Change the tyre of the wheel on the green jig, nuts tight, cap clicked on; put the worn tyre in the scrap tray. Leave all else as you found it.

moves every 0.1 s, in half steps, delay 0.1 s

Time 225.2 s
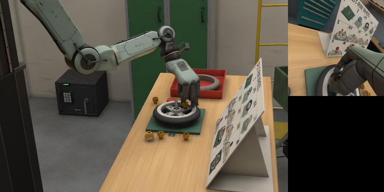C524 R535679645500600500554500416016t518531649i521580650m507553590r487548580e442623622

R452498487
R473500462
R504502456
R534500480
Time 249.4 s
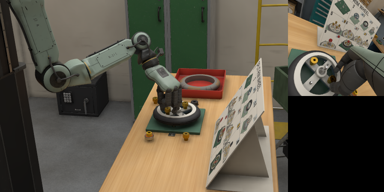C524 R517679633500600501570501429019t515528649i520579650m508552590r487548579e419632607

R468500527t504506499
R455500491t501502500
R470498464
R499502453t500499500
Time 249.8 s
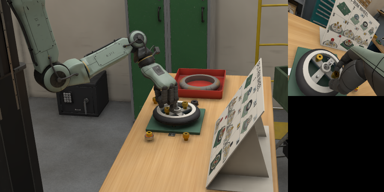C524 R512679635500600500570500429015t520534649i520584651m508552590r487548579e417632607

R530500471t499499500i500495499
R545500509i500499500
R532500537
R499500547t506505500
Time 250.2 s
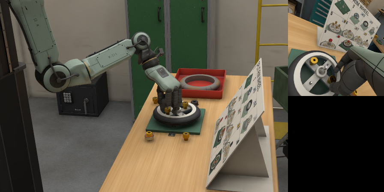C524 R517679633500600501570501429019t515527649i520579650m508552590r487548579e418632607

R468500527t504506499
R455500489t501502500
R470498464
R499502453t499499500
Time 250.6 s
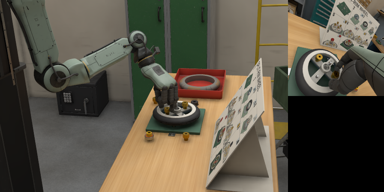C524 R512679635500600500570500429015t520534649i520584651m508552590r487548579e417632607

R530500473i500495499
R545500511i500499500
R532502537
R500500545t506505500
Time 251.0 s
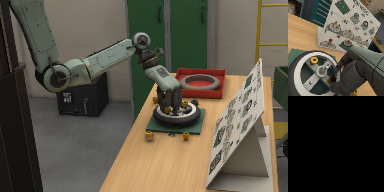C524 R517679633500600500570501429019t515527649i521579650m508552590r487548579e418632607

R468498527t504506500
R455498491t501502500
R470500464
R499502453t499499500
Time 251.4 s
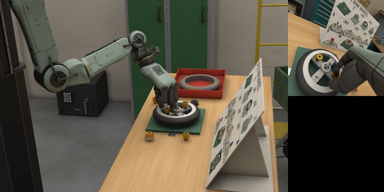C524 R512679635500600500570500429015t520534649i521584651m508552590r487548579e417632607

R530500471i500495499
R545500509i500499499
R532502537
R499500547t506505500
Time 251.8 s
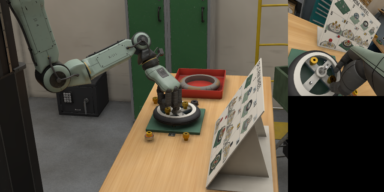C524 R517679633499600501570501429019t514527649i521579650m508552590r487548579e418632607

R470500527t505506499
R455500489t501502499
R468498463
R499502453t499499500
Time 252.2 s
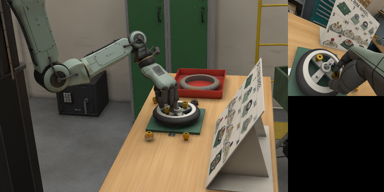C524 R512679635500600500570500429015t520534648i521584651m508552590r487548579e417632607

R530500473i499496500
R545500511i500499500
R534500533
R512500533t507505500
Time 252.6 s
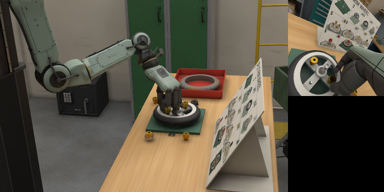C524 R517679632499600500570501429019t513527649i520579650m508552590r487548579e418632607

R491502517t505506500
R477502494t501502500
R478500486500486500500
R490500490500456500500t499499500
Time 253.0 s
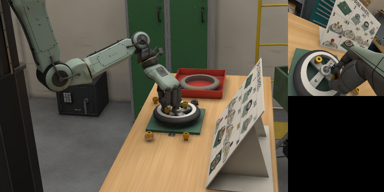C524 R515679634500600500571500430013t520534649i521579650m508552590r487548579e419632608

R498502498500434500500
R500500500500430500500
R500500500502436498500
R500500498502440498500
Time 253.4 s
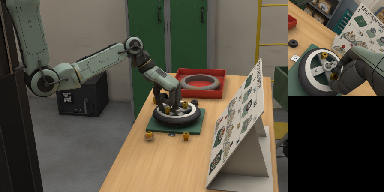C524 R514679634499600499595501469013t520533649i521579650m508552590r487548579e410633601

R500500498500450498500
R500500500500474498500
hold
hold
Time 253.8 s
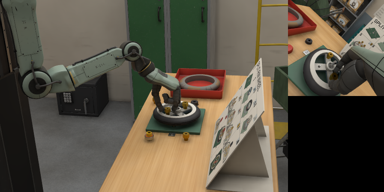C524 R514679634500600500600500497013t520533649i521579650m508552590r487548579e405633598

R500500500500500500500t500501500
Rt500505500i500497500
Ri500496500
Rt500505500
Rt500502500i500496500
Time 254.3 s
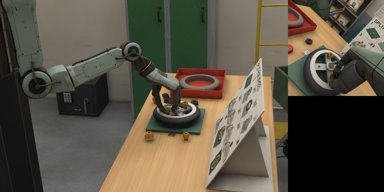C524 R514679634500600500600500497009t519536649i521577650m508552590r487548579e405633598

Ri500499500
Rt501509497i501492498m500500498r500500498
Rt501517495i502485495m500499496r500500496
Rt502521493i503481493
R500500500500520500500m500500496r500500496
R500500500500544500500m500500496r500500497
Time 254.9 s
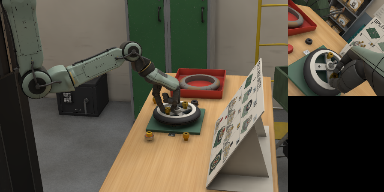C524 R514679634500600500600500497005t520539648i521574650m508552587r487548576e405633598

R500500500500558500500i503482494m500500496r500500497
R500500500500564500500m500500496r500501497
R500500498500568502500t506520494m500500496r500501497
R500500498500574502500
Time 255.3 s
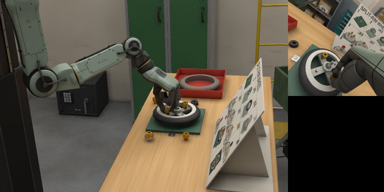C524 R514679634501600500591500458004t515539648i522573649m508552582r487549572e410633601

R500500498500580502500t509520494m500500496r500501497
R500500500500582502500
R500500500498584502500
R498498500498562502500t512520494i502484495m500502498r500502499
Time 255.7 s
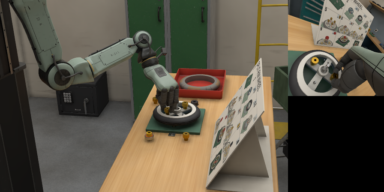C524 R514679634500600501553501415004t514539648i522573649m508552577r487550569e423631610

R498498500500528502500
hold
Rt515520494i501484494
Rt515519494
